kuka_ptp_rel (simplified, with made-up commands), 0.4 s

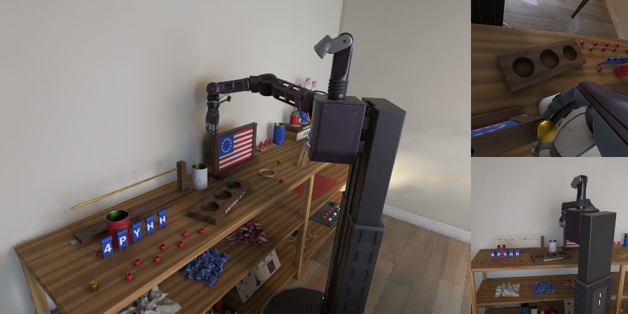R joints 107 40 -124 55 127 -80 -94, 562 -320 267, 7 -41 -91, -15 90 -42, 32, tips 12 17 105, 17 62 106, 3 62 106, -11 62 102, -23 64 92. Torso joints 773. Base. Camera 230 1104 701, 15 -92 -37, -99 -17 3

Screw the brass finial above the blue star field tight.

PTP_REL {A1 -0.02, A2 -0.45, A3 -0.24, A4 -0.40, A5 -0.03, A6 -0.37, A7 -0.14}
GRIP(24.2)
SET_thumb({thumb_x 0.1, thumb_y 4.9, thumb_z 0.0})
SET_index({index_x 0.0, index_y -7.8, index_z 0.0})
SET_middle({middle_x 0.0, middle_y -6.4, middle_z 0.0})
SET_ring({ring_x 0.0, ring_y -6.1, ring_z 0.0})
SET_little({little_x 0.1, little_y -5.1, little_z 0.0})
